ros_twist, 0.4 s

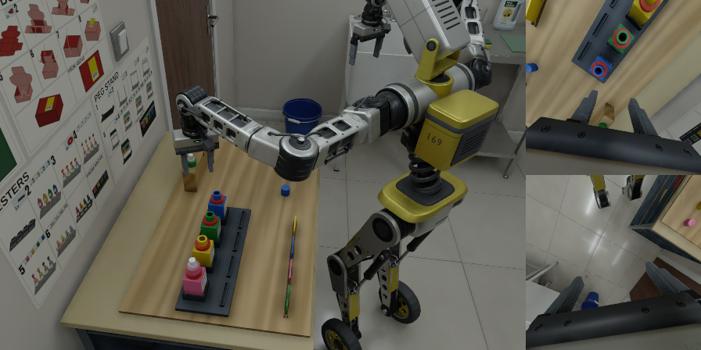R 388 -109 295, 0 0 -100, 0 100 0, 110. L 260 625 197, 0 1 -100, 30 95 1, 55. Base. Camera -541 986 899, 62 -45 -64, -57 -82 2

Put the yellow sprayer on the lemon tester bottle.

right_twist: {linear: {x: 0.000, y: 0.000, z: 0.000}, angular: {x: 0.00, y: 0.00, z: 0.00}}
right_gripper: {position: 0.110}
left_twist: {linear: {x: 0.229, y: -0.142, z: -0.019}, angular: {x: -0.01, y: 0.01, z: 1.25}}
left_gripper: {position: 0.055}
cmd_vel: {linear: {x: 0.000, y: 0.000}, angular: {z: 0.000}}
